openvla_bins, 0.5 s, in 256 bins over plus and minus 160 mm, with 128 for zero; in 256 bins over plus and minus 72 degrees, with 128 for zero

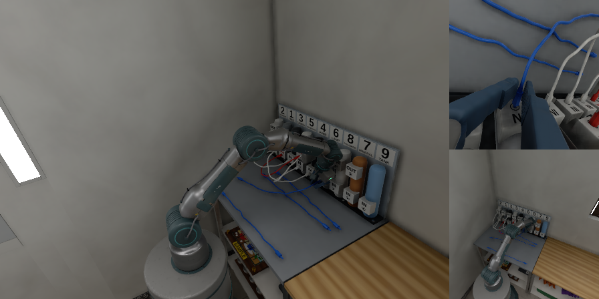R 439 163 1259, 0 62 79, -44 -71 55, 12. Base. Camera 867, -13 -87 -48

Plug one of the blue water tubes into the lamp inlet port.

122 131 128 129 129 127 76 128 128 128
